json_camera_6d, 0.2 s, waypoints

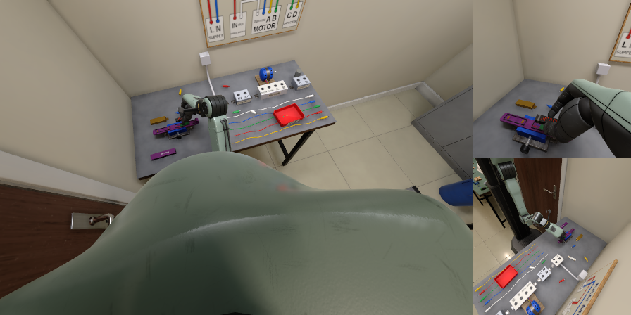R -245 -187 729, -54 42 73, -27 -91 33, 3, tips 20 40 149, 21 72 150, 8 53 82, -13 49 73. Base. Camera 1512, 0 -39 -92
{"arm": {"position": [-0.245, -0.187, 0.729], "rotation": [-0.797, 0.017, -0.603, -0.266, -0.907, 0.326], "gripper": 0.003, "thumb": [0.020, 0.040, 0.149], "index": [0.021, 0.072, 0.150], "middle": [0.008, 0.053, 0.082], "ring": [-0.013, 0.049, 0.073]}, "base": [0.000, 0.000, 0.000]}

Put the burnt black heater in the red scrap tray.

{"arm": {"position": [-0.147, -0.202, 0.736], "rotation": [-0.796, 0.011, -0.605, -0.270, -0.901, 0.339], "gripper": 0.000, "thumb": [0.021, 0.047, 0.147], "index": [0.022, 0.065, 0.148], "middle": [0.008, 0.053, 0.078], "ring": [-0.013, 0.051, 0.069]}, "base": [0.000, 0.000, 0.001]}
